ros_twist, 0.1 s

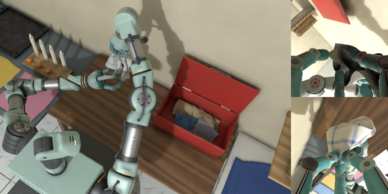R 548 84 374, 15 20 -97, -99 -4 -16, 3, tips 0 -9 148, 6 6 148, -9 7 149. L 521 71 227, 44 -83 35, 88 47 1, 41, tips 0 29 147, 24 -14 147, -25 -14 147. Base. Camera -84 -304 1232, 49 18 -85, 49 -87 10

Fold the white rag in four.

right_twist: {linear: {x: 0.000, y: 0.000, z: 0.000}, angular: {x: 0.00, y: 0.00, z: 0.00}}
right_gripper: {position: 0.017}
right_thumb: {thumb_x: 0.000, thumb_y: 0.000, thumb_z: 0.000}
right_index: {index_x: 0.000, index_y: 0.000, index_z: 0.000}
right_middle: {middle_x: 0.000, middle_y: 0.000, middle_z: 0.000}
left_twist: {linear: {x: -0.010, y: 0.000, z: 0.000}, angular: {x: 0.00, y: 0.00, z: 0.00}}
left_gripper: {position: 0.048}
left_thumb: {thumb_x: 0.000, thumb_y: 0.000, thumb_z: 0.000}
left_index: {index_x: 0.000, index_y: 0.000, index_z: 0.000}
left_middle: {middle_x: 0.000, middle_y: 0.000, middle_z: 0.000}
cmd_vel: {linear: {x: 0.000, y: 0.000}, angular: {z: 0.00}}
